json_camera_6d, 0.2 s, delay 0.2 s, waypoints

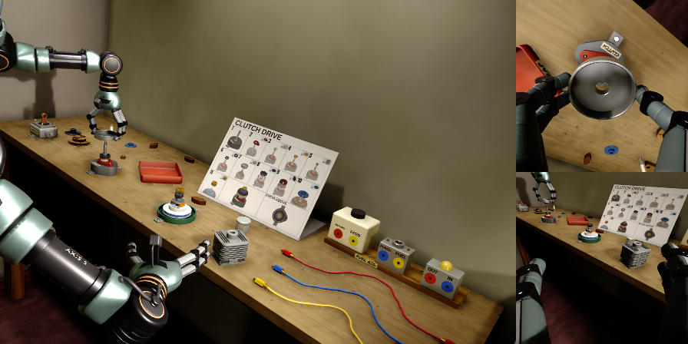R -176 153 874, 1 -27 96, 100 3 0, 126, tips 0 -75 146, 12 74 147, -12 74 147. L -514 -132 1501, -17 93 34, -97 -22 12, 69, tips 0 44 146, 12 -41 147, -12 -42 147. Base. Camera 599, 17 -93 -33
{"right": {"position": [-0.176, 0.153, 0.874], "rotation": [0.027, -0.964, -0.266, 1.000, 0.029, -0.003], "gripper": 0.126, "thumb": [0.000, -0.075, 0.146], "index": [0.012, 0.074, 0.147], "middle": [-0.012, 0.074, 0.147]}, "left": {"position": [-0.514, -0.132, 1.501], "rotation": [-0.182, 0.307, -0.934, -0.969, -0.218, 0.117], "gripper": 0.069, "thumb": [0.000, 0.044, 0.146], "index": [0.012, -0.041, 0.147], "middle": [-0.012, -0.042, 0.147]}, "base": [0.000, 0.000, 0.000]}

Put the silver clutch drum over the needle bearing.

{"right": {"position": [-0.176, 0.154, 0.874], "rotation": [0.026, -0.963, -0.267, 1.000, 0.028, -0.004], "gripper": 0.126, "thumb": [0.000, -0.075, 0.146], "index": [0.012, 0.074, 0.147], "middle": [-0.012, 0.074, 0.147]}, "left": {"position": [-0.519, -0.104, 1.511], "rotation": [-0.178, 0.307, -0.935, -0.971, -0.211, 0.116], "gripper": 0.054, "thumb": [0.000, 0.033, 0.145], "index": [0.012, -0.033, 0.146], "middle": [-0.012, -0.031, 0.145]}, "base": [0.000, 0.001, 0.000]}
